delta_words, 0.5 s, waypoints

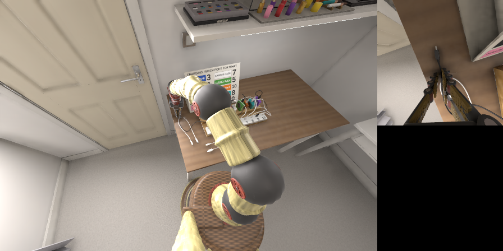R -77 793 560, 1 100 0, 100 -1 0, 10. Base. Camera 815, 0 86 51, 100 0 0

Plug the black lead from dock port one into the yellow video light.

R up 1 away 1 tipaway 0 open 17
